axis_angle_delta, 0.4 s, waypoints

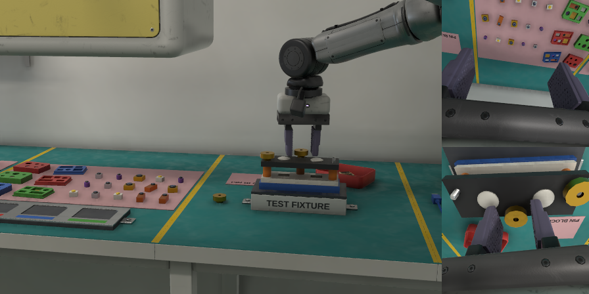R 477 -244 110, 0 0 -100, -14 99 0, 38. L 448 107 295, 0 0 -100, 0 100 0, 94. Base. Camera -658 -294 369, 96 18 -22, 18 -98 0

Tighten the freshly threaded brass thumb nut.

right position: 0.0 0.0 0.0; rotation: 0.00 0.00 1.00 53.9
left position: 0.0 0.0 0.0
base: 0.0 0.0 0.0
